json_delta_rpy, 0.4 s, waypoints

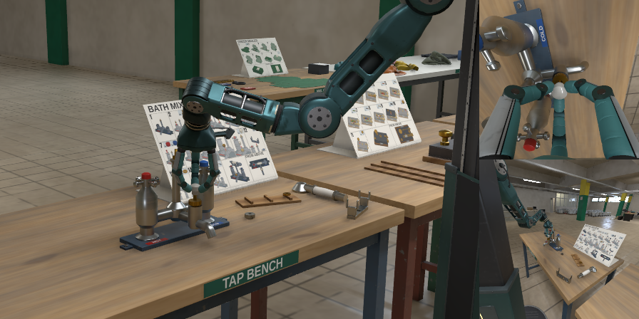R 524 -221 999, 3 -5 -100, 16 99 -4, 18, tips 0 -18 151, 16 9 151, -15 8 151. Base. Camera 815 1405 1465, -23 -94 -24, -97 24 1

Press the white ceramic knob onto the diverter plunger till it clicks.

{"arm": {"position": {"x": -1.0, "y": 0.6, "z": -12.0}, "rotation": {"roll": 0.3, "pitch": 0.4, "yaw": 0.0}, "grip": 0.03, "thumb": {"thumb_x": 0.0, "thumb_y": 15.1, "thumb_z": -7.1}, "index": {"index_x": -18.0, "index_y": -11.0, "index_z": -10.0}, "middle": {"middle_x": 18.6, "middle_y": -11.1, "middle_z": -10.7}}}
